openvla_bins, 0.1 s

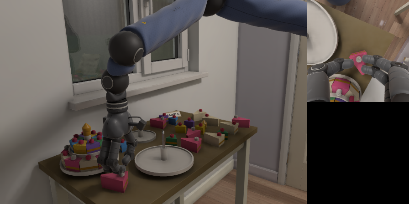R -94 197 749, 4 97 24, -43 24 -87, 18, tips 0 -21 159, 15 20 160, -15 20 160. Base. Camera 441, -4 -97 -25

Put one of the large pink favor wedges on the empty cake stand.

128 131 129 128 128 128 31 128 128 128 128 128 128 128 128 128 128 128 128
